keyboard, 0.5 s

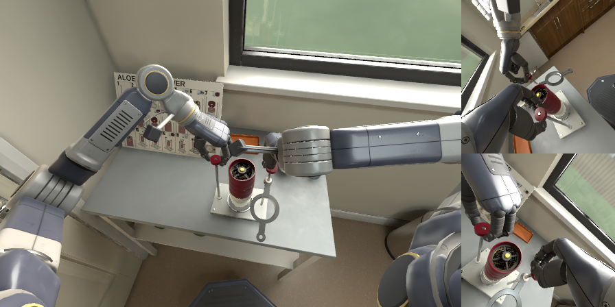R 101 439 304, -2 100 1, 8 -1 100, 0, tips 27 51 116, 23 56 122, 3 61 123, -10 43 56, -22 41 51. L -41 439 327, 1 100 0, -98 1 18, 21, tips 15 -30 124, 24 -67 126, 6 -64 125, -10 -41 57, -22 -41 51. Base. Head -5 52. Camera 683, 0 79 62, 100 0 0

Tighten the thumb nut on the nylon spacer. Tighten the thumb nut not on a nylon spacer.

R> r1 q2 z5 thumb -4 -31 14 index 2 18 6 middle 2 23 11 ring 0 -1 3 little 1 -2 5 L> r1 s1 q1 x13 thumb -2 31 12 index 3 -19 6 middle 0 -15 6 ring 1 0 -1
